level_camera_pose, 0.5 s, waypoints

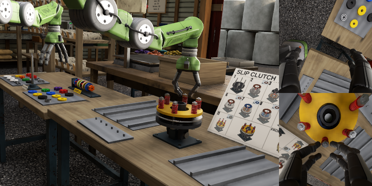R 200 262 1210, 0 100 0, -98 0 22, 23, tips 18 -20 147, 18 20 146, -18 20 146, -18 -20 147. L -427 214 1585, 0 100 0, 46 -1 89, 126, tips 19 74 147, 18 -74 147, -18 -74 146, -18 74 147. Base. Camera 1250, 1 22 98, 100 -6 0
R550566552500600500402500522023t500500500i500500500m500500500r500500500 L393554646500600500546499589126t500500500i500500500m500500500r500500500 B500500500

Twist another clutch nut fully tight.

R550565552500600500402500522009t500507500i500493500m500492500r500509500 Lt500499501i500501500r500501499
